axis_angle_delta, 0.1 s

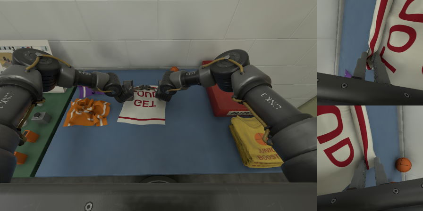R 691 -19 826, 76 3 -64, 64 1 77, 18. L 688 166 827, 77 -1 -64, -64 -3 -77, 15. Base. Head 0 54. Camera 123 0 1429, 58 0 -81, 0 -100 0

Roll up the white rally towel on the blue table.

right position: 0.0 0.0 0.1
left position: 0.0 0.0 0.0; rotation: 1.00 0.01 0.06 0.2; gripper: 1.7
head: -0.1 0.0
